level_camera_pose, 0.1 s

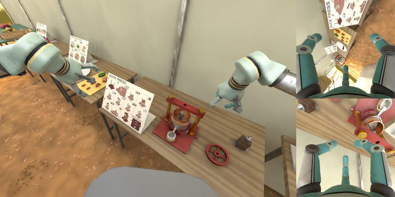R 347 408 393, 10 96 28, -81 -8 58, 50, tips 0 -33 146, 29 16 147, -29 17 146. L -293 294 432, -11 74 66, 15 67 -73, 130, tips 0 74 147, 63 -36 147, -63 -36 147. Base. Head 6 44. Camera 736, 0 69 72, 100 0 0
R587602348510596528419492558050t500500500i500500500m500500500 L427573358489574566515567427130t500500500i500500500m500500500 B500500500 E500500

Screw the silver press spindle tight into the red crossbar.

R597601346514591539411494546050 L427573358489574566515567427131t500501500
